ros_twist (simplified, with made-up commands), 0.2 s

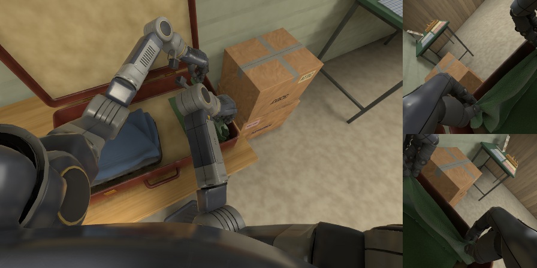R 462 25 923, 1 -1 -100, 77 -64 1, 3, tips 8 37 124, 18 52 126, 4 57 125, -13 50 122, -27 50 110. L 621 131 929, 1 -2 -100, -38 92 -2, 0, tips 21 -41 124, 21 -57 127, 5 -50 124, -13 -47 122, -27 -49 109. Base. Head 11 63. Camera 96 14 1497, 44 9 -89, 20 -98 0

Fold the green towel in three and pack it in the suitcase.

right_twist: {linear: {x: -0.030, y: 0.042, z: -0.021}, angular: {x: -0.09, y: -0.06, z: 0.00}}
right_gripper: {position: 0.000}
right_thumb: {thumb_x: 0.000, thumb_y: 0.000, thumb_z: 0.000}
right_index: {index_x: 0.000, index_y: 0.000, index_z: 0.000}
right_middle: {middle_x: 0.000, middle_y: 0.000, middle_z: 0.000}
right_ring: {ring_x: 0.000, ring_y: 0.000, ring_z: 0.000}
right_little: {little_x: 0.000, little_y: 0.000, little_z: 0.000}
left_twist: {linear: {x: -0.030, y: 0.042, z: -0.019}, angular: {x: -0.07, y: 0.00, z: 0.00}}
left_gripper: {position: 0.000}
left_thumb: {thumb_x: 0.000, thumb_y: 0.000, thumb_z: 0.000}
left_index: {index_x: 0.000, index_y: 0.000, index_z: 0.000}
left_middle: {middle_x: 0.000, middle_y: 0.000, middle_z: 0.000}
left_ring: {ring_x: 0.000, ring_y: 0.000, ring_z: 0.000}
left_little: {little_x: 0.000, little_y: 0.000, little_z: 0.000}
cmd_vel: {linear: {x: 0.000, y: 0.000}, angular: {z: 0.00}}
head: {pan: 0.00, tilt: 0.00}
